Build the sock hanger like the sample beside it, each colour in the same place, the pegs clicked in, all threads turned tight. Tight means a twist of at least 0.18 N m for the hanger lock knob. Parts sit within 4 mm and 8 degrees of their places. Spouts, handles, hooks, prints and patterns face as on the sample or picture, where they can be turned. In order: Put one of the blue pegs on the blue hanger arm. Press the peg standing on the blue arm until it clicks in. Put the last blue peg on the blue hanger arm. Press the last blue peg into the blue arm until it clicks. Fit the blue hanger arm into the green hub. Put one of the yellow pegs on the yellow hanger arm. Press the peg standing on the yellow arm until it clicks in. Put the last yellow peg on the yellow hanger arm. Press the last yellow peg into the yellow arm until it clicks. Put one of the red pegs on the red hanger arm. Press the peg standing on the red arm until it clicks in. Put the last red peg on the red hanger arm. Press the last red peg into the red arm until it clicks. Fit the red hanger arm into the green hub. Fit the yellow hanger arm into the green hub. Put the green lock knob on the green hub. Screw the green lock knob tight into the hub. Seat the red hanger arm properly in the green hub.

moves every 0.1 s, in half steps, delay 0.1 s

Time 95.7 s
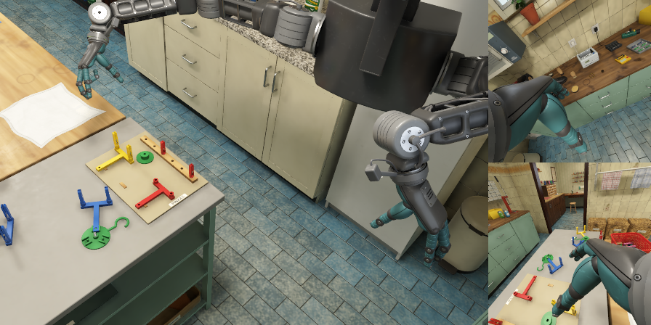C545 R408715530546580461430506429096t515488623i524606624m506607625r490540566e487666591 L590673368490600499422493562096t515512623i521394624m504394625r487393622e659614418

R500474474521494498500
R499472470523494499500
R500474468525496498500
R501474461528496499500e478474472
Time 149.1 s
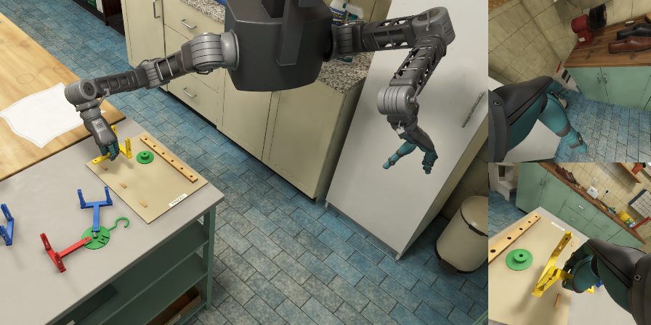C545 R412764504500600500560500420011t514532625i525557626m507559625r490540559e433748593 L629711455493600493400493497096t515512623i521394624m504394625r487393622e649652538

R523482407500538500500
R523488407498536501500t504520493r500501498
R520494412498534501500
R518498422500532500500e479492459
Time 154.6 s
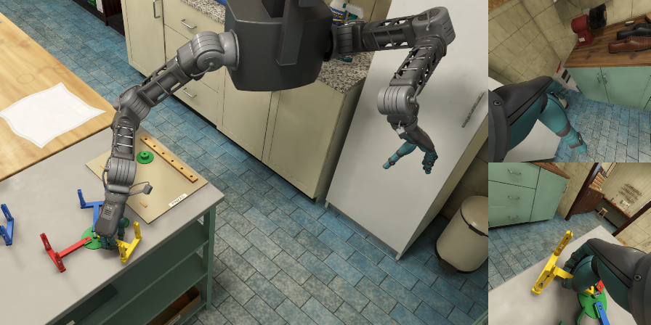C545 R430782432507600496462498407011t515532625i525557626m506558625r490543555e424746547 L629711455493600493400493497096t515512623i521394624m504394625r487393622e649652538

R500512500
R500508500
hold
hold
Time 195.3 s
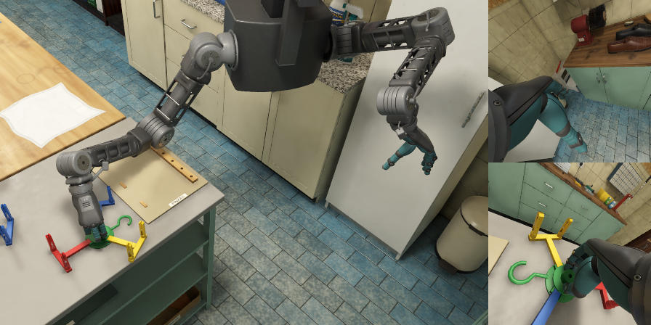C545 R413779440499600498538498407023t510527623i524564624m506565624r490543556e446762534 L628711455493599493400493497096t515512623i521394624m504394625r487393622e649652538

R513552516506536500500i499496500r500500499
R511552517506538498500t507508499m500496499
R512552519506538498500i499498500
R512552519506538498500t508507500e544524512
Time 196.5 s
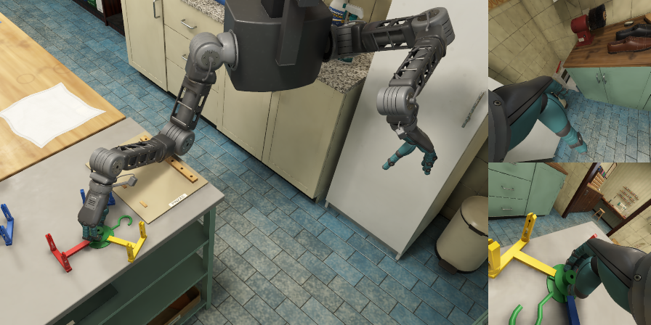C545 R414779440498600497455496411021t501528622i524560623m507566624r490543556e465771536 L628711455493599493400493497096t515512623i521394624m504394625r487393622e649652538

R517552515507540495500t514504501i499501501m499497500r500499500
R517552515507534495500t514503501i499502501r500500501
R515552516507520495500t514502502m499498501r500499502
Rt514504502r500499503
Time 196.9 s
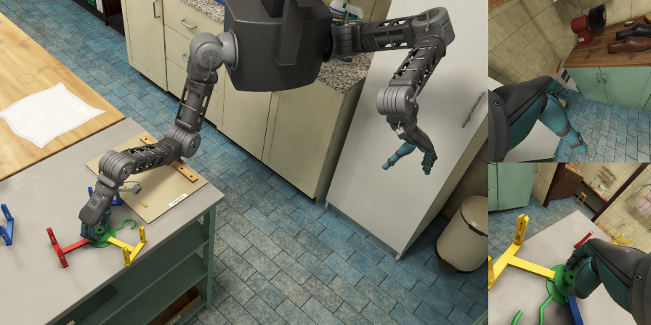C545 R414779439498600497437497422021t501527622i523560623m506565624r490543557e469771533 L629711455493599493400493497096t515512623i521394624m504394625r487393622e649652538

Rt514507501i500501501m500497500r500499502
Rt514508500i500500501m500496500r500501500
Rt514506500i500500501m500497500r500501498
R515552516t513505501i500501501
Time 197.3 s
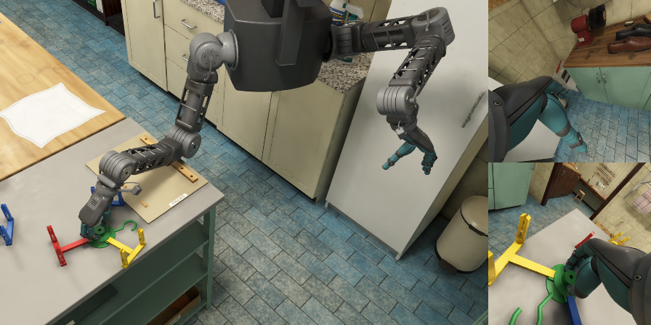C545 R414779439498600498437497423021t502527622i523560623m507565624r490542558e469771533 L628711455493599493400493497096t515512623i521394624m504394625r487393622e649652538

Rt513504501i500502501m500498500r500499500
Rt513505501i500501501r500500501
Rt513506501
Rt513507500m499497500
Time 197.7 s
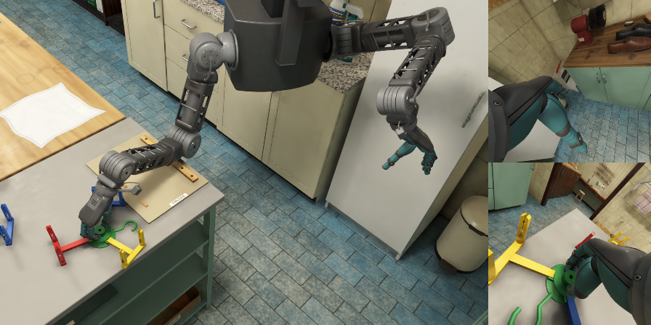C545 R414779440498600498437497423021t503527622i524560623m507565624r490542558e469771533 L628711455493599493400493497096t515512623i521394624m504394625r487393622e649652538

Rr500500499
hold
Rt512508500i500500501r500501498
Rm500496500
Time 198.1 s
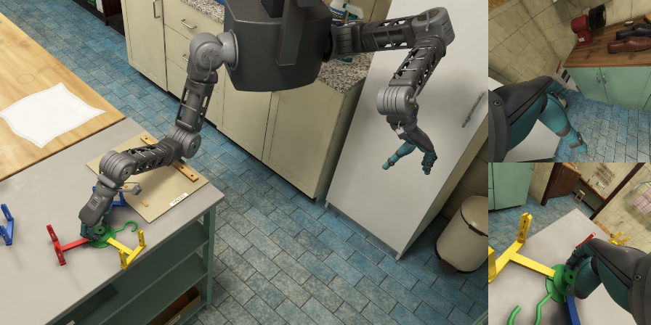C545 R414779439498600498437497423021t503527622i524560623m506565624r490543557e469771533 L628711455493599493400493497096t515512623i521394624m504394625r487393622e649652538

Rt512509500
Rt512508500
Rt512507500m499497500
Ri499501501m499498500
Rt512506501
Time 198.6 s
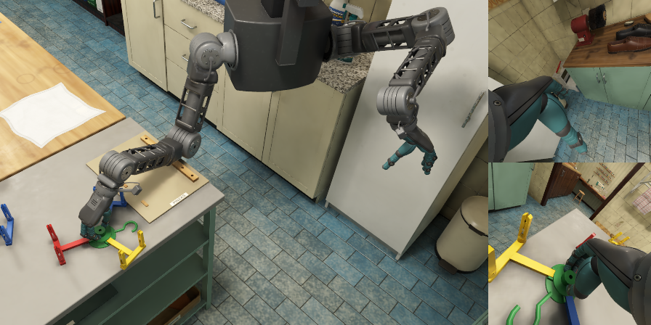C545 R414779439498600497437497423021t504526622i524560624m506565624r490543556e469771533 L628711455493599493400493497096t515512623i521394624m504394625r487393622e649652538

Rr500499501
Ri500501501m500498500
hold
Rt511505501r500500501
Rt511504501i500501501m500499500r500500502
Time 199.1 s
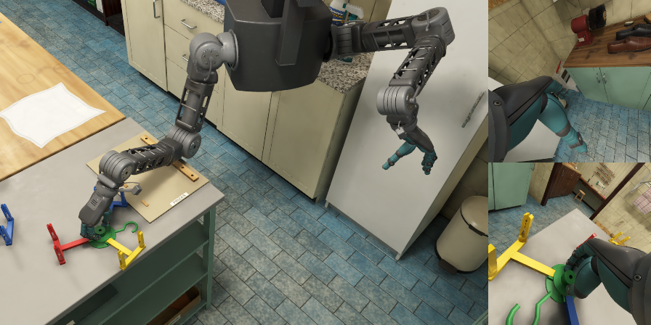C545 R414779439499600498437497423022t504527623i523561624m506565624r490543557e469771533 L628711455493599493400493497096t515512623i521394624m504394625r487393622e649652538

Rt511503501i500502501r500499502
Rr500499502
Rm500499501r500499502
Rt511505501i500501501
Rt511506500i500500501m500498500
Rm500498500r500501498
hold
Rt511505501
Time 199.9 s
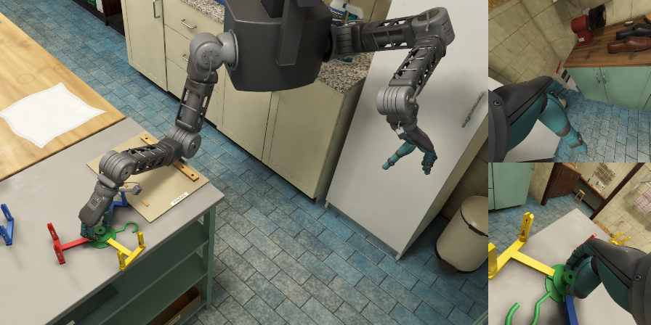C545 R414779439499600498437497423022t505526623i524561624m507565624r490542560e469771533 L628711455493599493400493497096t515512623i521394624m504394625r487393622e649652538

hold
Rt510506501
hold
Rt510504501i500501501
Rt510503501i500502501m500499501r500499501
Rt510502501m500500501r500499502
hold
Rt510501501r500500503
Ri500503501
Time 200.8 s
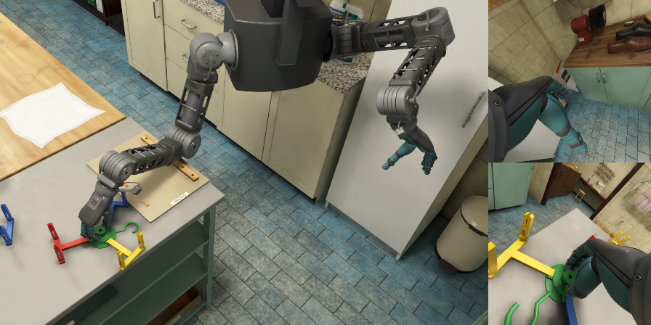C545 R414779440499600498437498423022t505526623i524561624m507565624r490541560e469771533 L628711455493599493400493497096t515512623i521394624m504394625r487393622e649652538

Rt510502501r500499502
Ri500502501
Rt510505500i500501501m500499500
Rt510508500i499499501m500498500r500501498
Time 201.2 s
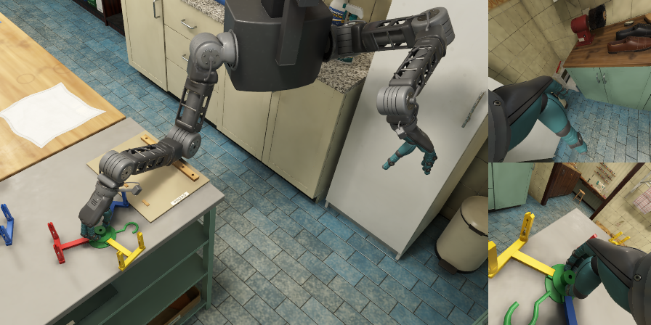C545 R414779440499600498437498423022t505526623i524561624m507564624r490540562e469771533 L629711455493599493400493497096t515512623i521394624m504394625r487393622e649652538

Rt510509500r500500497
Rt510510499i499499500m499497499
Rt510509500m499498500r500501497
Rt510507500i500501501r500501498
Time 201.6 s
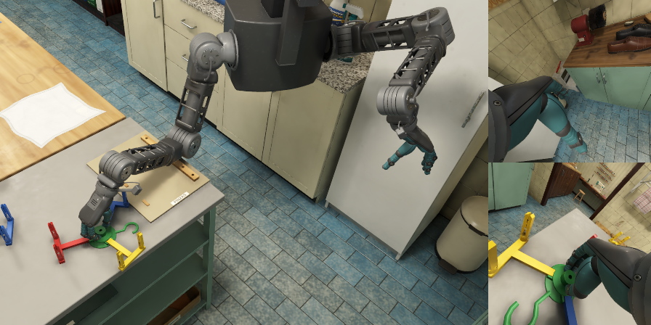C545 R414779439499600498437497423022t505526623i523561624m506564624r490541559e469771533 L629711455493599493400493497096t515512623i521394624m504394625r487393622e649652538

Ri500500501m500498500r500501498
Rr500501499
hold
Rt510506500
hold
Rr500500501
hold
Rt509507500
Rt509508500r500500499
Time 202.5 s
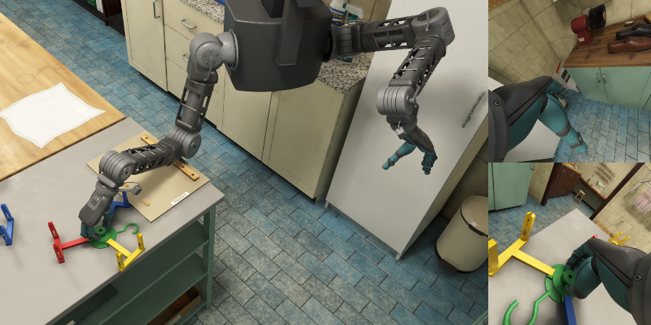C545 R414779439499600498437497423022t506526623i524561624m506564624r490543557e469771533 L629711455493599493400493497096t515512623i521394624m504394625r487393622e649652538

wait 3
Rt509507500
Rt509506500
Rm500499500r500500501
Rt509505500
hold
Rt509506500m500498500
Rt509509500
Rt509511499i499498500m500497499r500500499
hold
Rt509509499i500499500
Rt509508500m499498500r500501499
hold
Rt509510499i499498500m499497499
Rt509511499m500496499
Rt509510499
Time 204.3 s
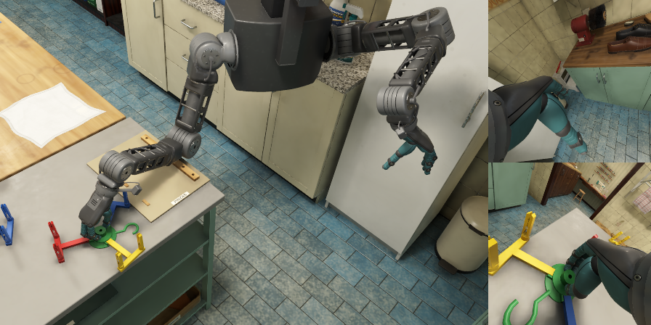C545 R414779440499600498436498423021t507526623i524561624m506563624r490544556e469771533 L629711455493599493400493497096t515512623i521394624m504394625r487393622e649652538

Rm500497500
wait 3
Rt509509500m500498500
Ri500499501
Rt509508500
Rt509507500m500499500
Rt509505500i499500501r500499500
Rt508504501i499501501m500500501r500499501
Rt508503501r500499502
Rt508502501i500502501m500501501r500499503
Rr500499504
Rr500499504
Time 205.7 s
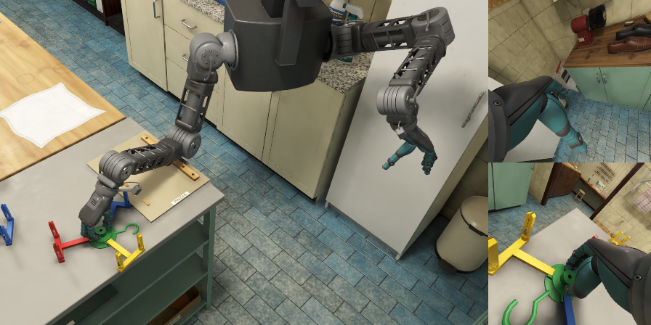C545 R414779440499600498436498423022t507525623i523562624m506564624r490542559e469771533 L629711455493599493400493497096t515512623i521394624m504394625r487393622e649652538

Rt508502501i500502501r500499503
Rt508501501r500499502
Rr500499502
hold
Rt508503501
Rt508505500i500501501m501500500r500501499
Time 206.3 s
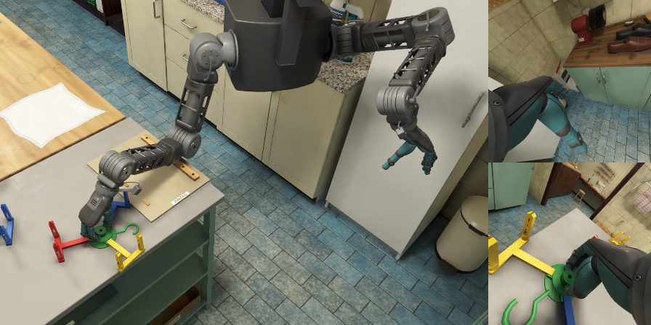C545 R414779440499600498436498423022t507526623i524561624m506564624r490541563e469771533 L629711455493599493400493497096t515512623i521394624m504394625r487393622e649652538

Rr500501498
hold
Rt508506500i500500501r500500498
Rt508508500i499499501m500498500r500500497
Rt508509499i499499500
Rt508508500r500501497
Rt508507500m500499500
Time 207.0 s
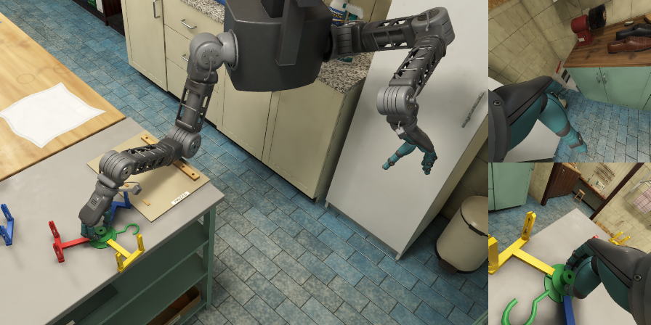C545 R414779440499600498436498423022t507526623i523562624m506563624r490541559e469771533 L629711455493599493400493497096t515512623i521394624m504394625r487393622e649652538

Ri500500501
hold
hold
Rt508506500
Rm499500500
Rt507505500r500500501
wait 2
Rt507507500m501499500
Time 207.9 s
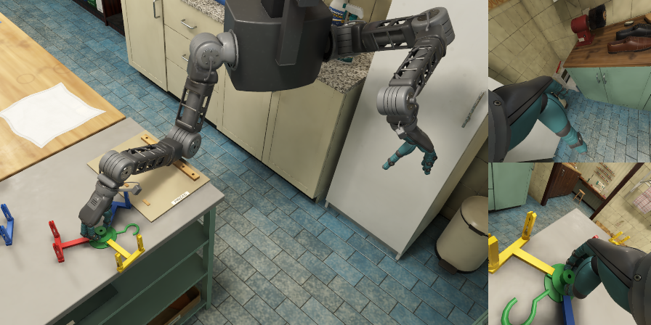C545 R414779439499600497436497423022t508526623i524562624m506564624r490542558e469771533 L629711455493599493400493497096t515512623i521394624m504394625r487393622e649652538

Rt508508500i499499501m501498500r500500499
Ri499499500
Rr500501498
Rt507506500m500499500
Rt507504500i500500501m500501500r500500501
Rr500499502
Rr500499503
Rt507506500m500499500
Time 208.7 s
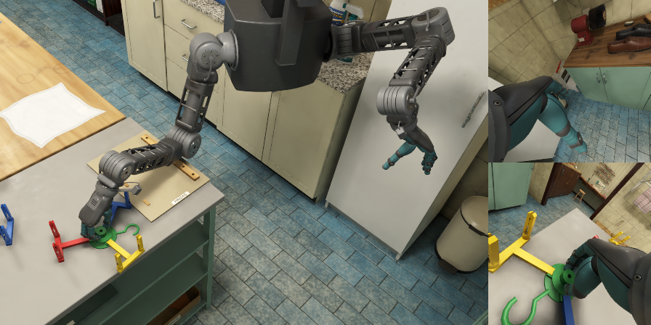C545 R414779439499600498436498423022t508526623i524562624m506564624r490542558e469771533 L629711455493599493400493497096t515512623i521394624m504394625r487393622e649652538

Rt507510499i499498500m500497499r500500499
Rt507511499i499497500
Rr500501497
hold
